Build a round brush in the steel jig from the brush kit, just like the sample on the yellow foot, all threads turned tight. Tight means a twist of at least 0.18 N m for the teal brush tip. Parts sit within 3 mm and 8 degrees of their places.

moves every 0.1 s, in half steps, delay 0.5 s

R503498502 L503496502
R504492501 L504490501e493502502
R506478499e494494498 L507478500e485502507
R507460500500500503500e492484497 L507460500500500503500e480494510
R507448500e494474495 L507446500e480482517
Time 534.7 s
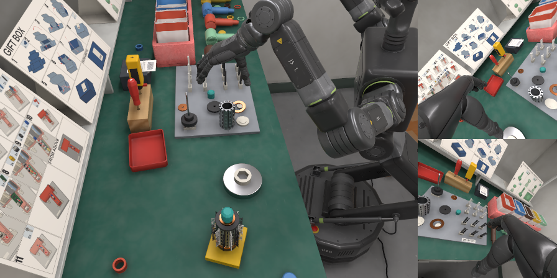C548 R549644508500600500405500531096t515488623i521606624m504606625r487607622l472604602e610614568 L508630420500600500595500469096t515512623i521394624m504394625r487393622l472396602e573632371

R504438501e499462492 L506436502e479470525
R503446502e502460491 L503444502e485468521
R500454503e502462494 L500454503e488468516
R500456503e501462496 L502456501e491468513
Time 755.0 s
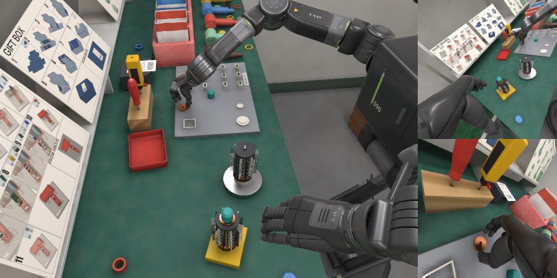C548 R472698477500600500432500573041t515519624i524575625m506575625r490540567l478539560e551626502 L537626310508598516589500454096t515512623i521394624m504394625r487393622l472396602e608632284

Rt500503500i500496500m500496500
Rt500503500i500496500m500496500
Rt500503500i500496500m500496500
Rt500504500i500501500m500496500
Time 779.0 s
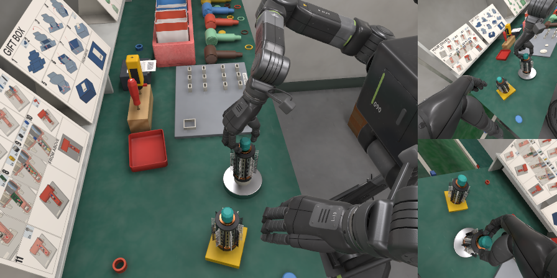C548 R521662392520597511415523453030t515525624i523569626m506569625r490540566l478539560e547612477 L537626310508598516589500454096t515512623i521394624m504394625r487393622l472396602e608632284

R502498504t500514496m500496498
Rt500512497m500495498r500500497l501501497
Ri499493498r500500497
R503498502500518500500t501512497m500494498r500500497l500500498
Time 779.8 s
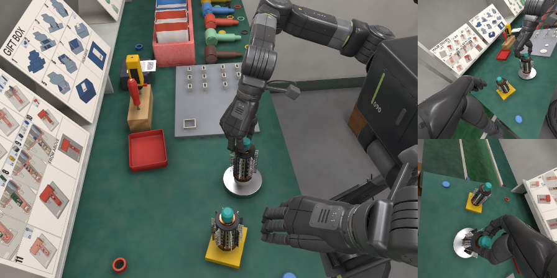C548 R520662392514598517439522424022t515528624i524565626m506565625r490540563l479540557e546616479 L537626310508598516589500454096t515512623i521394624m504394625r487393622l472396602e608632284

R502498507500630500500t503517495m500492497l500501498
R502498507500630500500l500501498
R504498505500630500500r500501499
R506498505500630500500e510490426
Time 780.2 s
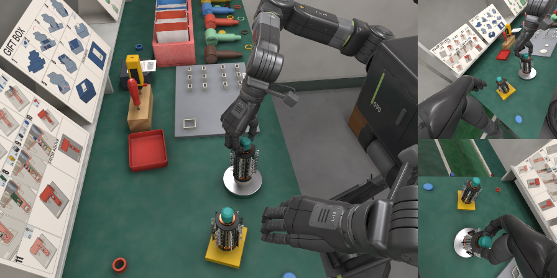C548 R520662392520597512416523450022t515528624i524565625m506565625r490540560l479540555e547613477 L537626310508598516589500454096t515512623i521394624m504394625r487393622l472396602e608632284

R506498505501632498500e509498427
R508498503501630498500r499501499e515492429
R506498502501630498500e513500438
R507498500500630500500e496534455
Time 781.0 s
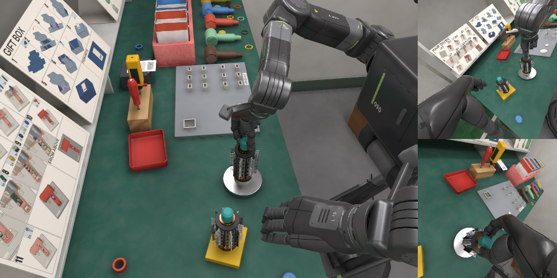C548 R521662392508597479468523592021t515529624i524565625m507565625r490542556l478542551e551604453 L537626310508598516589500454096t515512623i521394624m504394625r487393622l472396602e608632284

R503498500499628502500e493504522
R501498498499630502500
R500498500499630502500
R500498500497630500500t504516495i498491497r500501500
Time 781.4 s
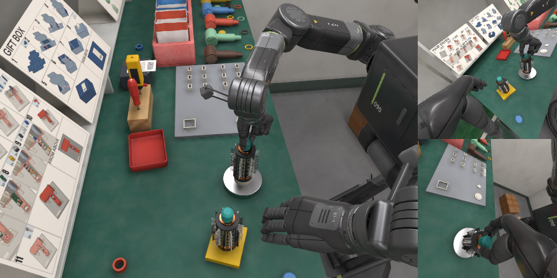C548 R521662392489598481551522583021t515529624i524565625m507565625r490542556l478542551e550611446 L537626310508598516589500454096t515512623i521394624m504394625r487393622l472396602e608632284

R500498500497630500500
R499496502498616499500t502511497i499494498m499495498
R500494503500572500500t500503500i500499500m500499500r500499500
R503492502499514502500t499499500i500501500m500501500
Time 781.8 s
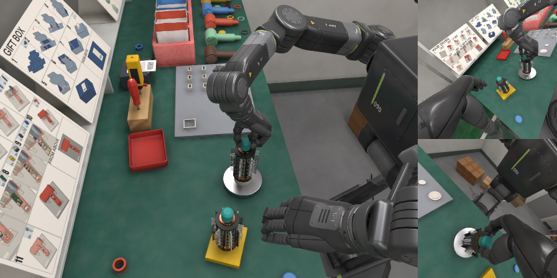C548 R521662392477597497596523514021t515529624i524565625m507565625r490542556l478542551e548612450 L537626310508598516589500454096t515512623i521394624m504394625r487393622l472396602e608632284

R503496502499446502500t499499500i500501500m501502500
R505500504499396502500t500498500i500502500m500502500
R505502506500374500500t500498500i500502500m500503500
R504500508500368500500t500496500i500505500m500504500r500499502l500499501
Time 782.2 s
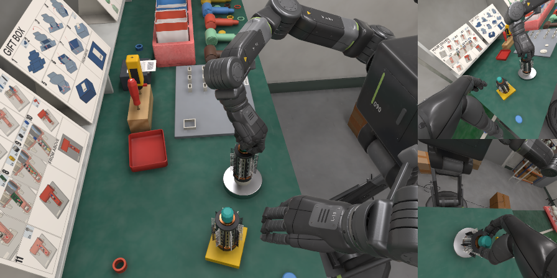C548 R520662392483597515574523436022t516529624i524565625m506565625r490543556l478542551e548609463 L537626310508598516589500454096t515512623i521394624m504394625r487393622l472396602e608632284

R502500507500370500500i500503500r500497503l500500503
R502498507502370501500r500499506l500499504
R502498507502368501500r500500504
R501498508502368501500r500499503l501498504
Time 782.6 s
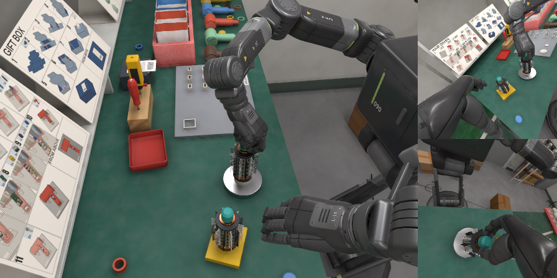C548 R520662392480597511586523453026t515526625i524568626m507567625r490542556l478542551e547611460 L537626310508598516589500454096t515512623i521394624m504394625r487393622l472396602e608632284

R500500507502368501500r500500502e509480494
R498498506502370501500r500500502l501499503e515458503
R498498506502370501500r500500502e521442515
R499496504502370501500r500500502l500500502
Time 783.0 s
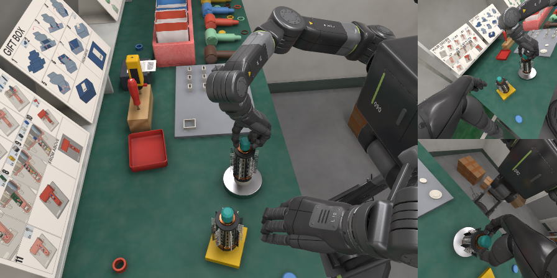C548 R521662392479597490590523536034t515523625i524571626m507571625r490540560l478541554e548613449 L537626310508598516589500454096t515512623i521394624m504394625r487393622l472396602e608632284

R499498504500372500500l500500501
R499498502500370500500r500501501e498484553
R496498502500370500500
R498496499502370501500e490510564
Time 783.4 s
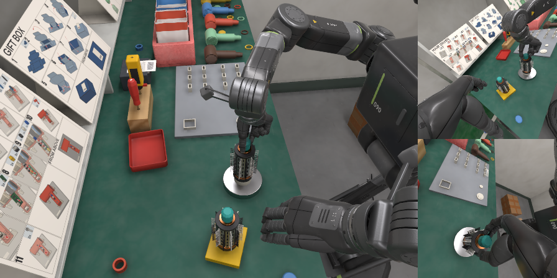C548 R521662392496597477517523596034t515522625i524571626m507571625r490540564l479539558e551606449 L537626310508598516589500454096t515512623i521394624m504394625r487393622l472396602e608632284

R500498500500370500500
R501498498500370500500
R501498498500370500500
R503498500500372500500t500505500i500495500m500496500
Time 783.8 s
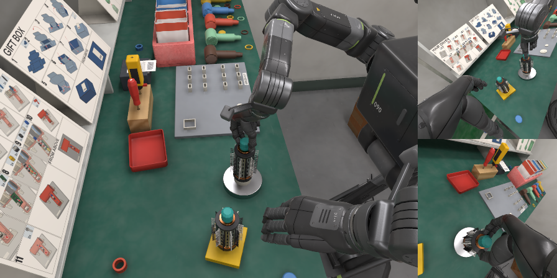C548 R521662392513597481445523581034t515522625i524571626m507571625r490540565l478539560e551602456 L537626310508598516589500454096t515512623i521394624m504394625r487393622l472396602e608632284

R503498500498374499500t500506500i500494500m500495500
R503498500497386500500i500494500m500495500
R502498501497428500500t500505500i500494500m500495500
R502498501499468502500t500502499i499498499m500499499
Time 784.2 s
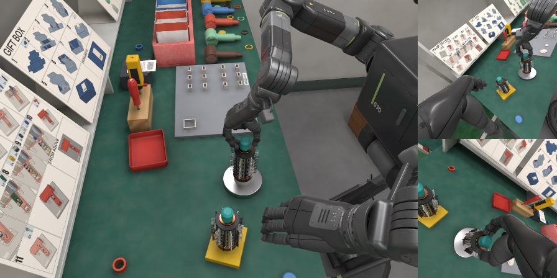C548 R521662392523597498403523508034t515522625i524571626m507571625r490540566l478539560e549606470 L537626310508598516589500454096t515512623i521394624m504394625r487393622l472396602e608632284

R503498502500494500500t500509498i499496499m500498499r500500499l500500499
Rt501515496i499493498m499495498r500500497l501500497
Rt501518494i499491497m499493497
Rt501516495r500500497l501501497
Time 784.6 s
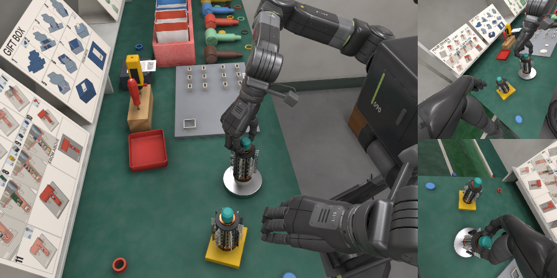C548 R520662392517597516429523433025t515527625i524566626m507567625r490540566l478539560e546614479 L537626310508598516589500454096t515512623i521394624m504394625r487393622l472396602e608632284

R501498506500530500500t501517495i498489497m500492497r500500497l501500498e505480494
R501498506500574500500l500500498
R501496506500610500500r500500497l500500498
R501498506500626500500
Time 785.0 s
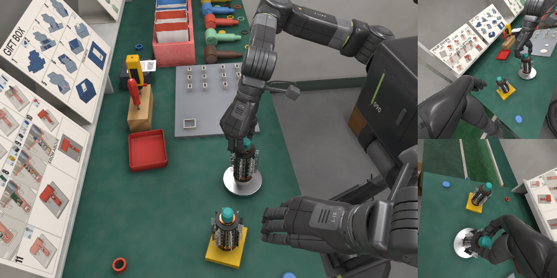C548 R520662392514597518439523424022t515529624i524566626m506566625r490540564l479539558e546616479 L537626310508598516589500454096t515512623i521394624m504394625r487393622l472396602e608632284

R502498507500630500500t503517495r500501497l500501498
R502498507500630500500e512464429
R504498505501630498500
R505498506501630498500t504517495r500501499l500501498
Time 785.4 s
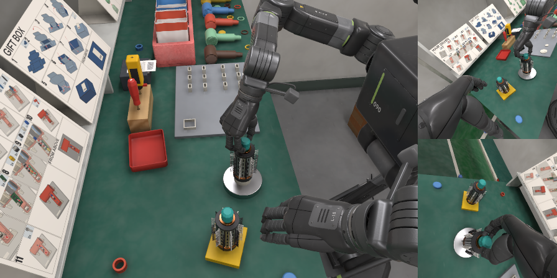C548 R520662392518597514424523439021t514529624i524565625m506565625r490540561l479539555e547613479 L537626310508598516589500454096t515512623i521394624m504394625r487393622l472396602e608632284

R506498505500630500500
R506498505500630500500
R508498503500632500500r499501499
R506498502500630500500
